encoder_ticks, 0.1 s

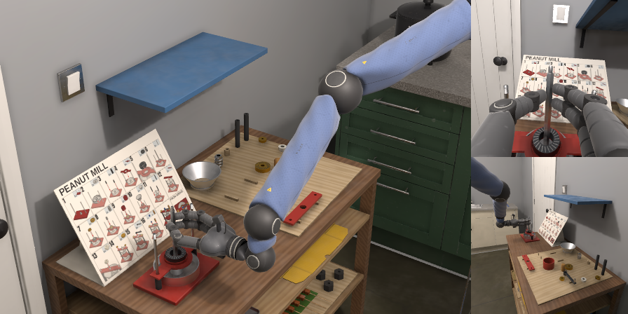R joints 66 7 -105 44 -49 -94 -102, 1063 -243 983, 62 -79 -1, -79 -62 1, 7, tips 0 -16 177, 15 13 178, -15 13 178. Torso joints 919. Base. Camera 1410 1324 2129, -27 -82 -51, -95 32 -1
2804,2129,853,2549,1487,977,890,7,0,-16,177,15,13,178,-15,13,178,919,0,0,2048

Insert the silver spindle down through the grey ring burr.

2801,2126,848,2543,1490,981,891,0,0,-4,172,15,5,174,-15,4,175,919,0,0,2048
